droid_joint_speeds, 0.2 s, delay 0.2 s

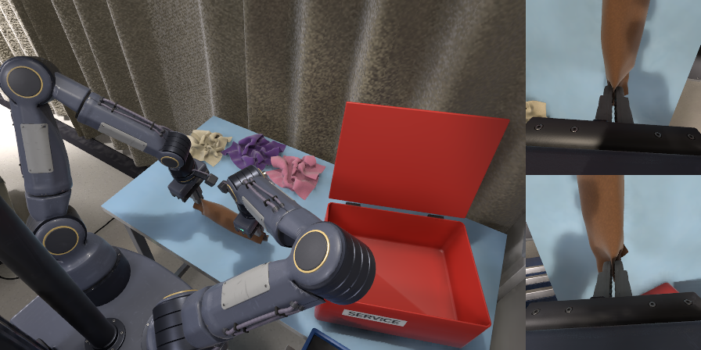R joints 39 30 69 124 -61 62 -27, 378 -155 113, 18 0 -98, 98 1 18, 4. L joints -15 25 22 119 -44 49 -24, 376 57 113, 18 0 -98, -98 -1 -18, 3. Torso joints 515. Base. Camera -55 -451 868, 58 38 -72, 55 -84 0

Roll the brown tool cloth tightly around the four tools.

[-0.05, 0.00, -0.08, 0.00, -0.43, -0.19, 0.23, 0.98, -0.13, 0.02, -0.17, 0.00, -0.47, -0.19, 0.32, 0.99, 0.002, 0.000, 0.000, 0.00]
